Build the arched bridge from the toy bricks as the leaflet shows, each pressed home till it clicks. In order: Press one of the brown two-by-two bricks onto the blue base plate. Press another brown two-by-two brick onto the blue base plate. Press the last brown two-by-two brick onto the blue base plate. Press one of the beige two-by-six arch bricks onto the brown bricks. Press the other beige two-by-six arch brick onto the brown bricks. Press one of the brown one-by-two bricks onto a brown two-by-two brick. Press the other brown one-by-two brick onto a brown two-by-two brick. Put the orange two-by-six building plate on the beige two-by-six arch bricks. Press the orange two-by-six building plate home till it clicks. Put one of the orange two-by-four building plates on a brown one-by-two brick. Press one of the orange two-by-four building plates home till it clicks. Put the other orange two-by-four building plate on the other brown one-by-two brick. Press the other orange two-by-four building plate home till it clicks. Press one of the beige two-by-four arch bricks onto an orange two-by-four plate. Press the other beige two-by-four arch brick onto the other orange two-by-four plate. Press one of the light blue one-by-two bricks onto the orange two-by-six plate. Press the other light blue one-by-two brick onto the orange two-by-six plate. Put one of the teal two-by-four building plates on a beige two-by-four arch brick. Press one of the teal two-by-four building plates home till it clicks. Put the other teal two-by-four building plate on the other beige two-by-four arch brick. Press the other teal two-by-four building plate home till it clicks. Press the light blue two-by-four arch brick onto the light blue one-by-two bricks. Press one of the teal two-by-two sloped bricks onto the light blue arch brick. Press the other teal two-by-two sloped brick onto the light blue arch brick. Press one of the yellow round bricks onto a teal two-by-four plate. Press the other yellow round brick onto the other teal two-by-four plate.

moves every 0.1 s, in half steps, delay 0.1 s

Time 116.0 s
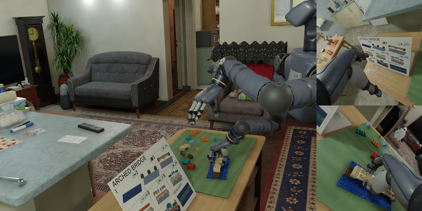C516 R563680592495600502405495530026t514526624i524567625m506567625r490543556l478542551e653647635 L538597530500600500593500537096t515512623i521394624m504394625r487393622l472396602e585560461

hold
R504514500
R504522500
R504522500
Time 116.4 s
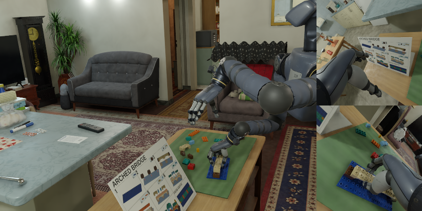C516 R563681591495600502405495531026t514526624i524566625m506566625r490543556l478542551e653647635 L538597530500600500593500537096t515512623i521394624m504394625r487393622l472396602e584560461

hold
hold
R504510500t503523493i498490497m500490496
R504504500t501508498i499497499m500497499
R504504500t500499500i500501500m500501500
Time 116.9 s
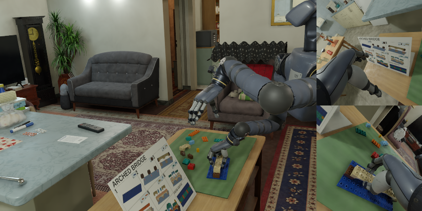C516 R563681591495600502405495531026t514526624i523567625m506567624r490543556l478542551e653647635 L538597530500600500593500537096t515512623i521394624m504394625r487393622l472396602e584560461

R504504500t500498500i501502500m500502500
R504502500t500497500i501503500m500503500
R504498500t500496500i500504500m500503500
R502484500t500492500i500509500m500508500r500498504l500499504
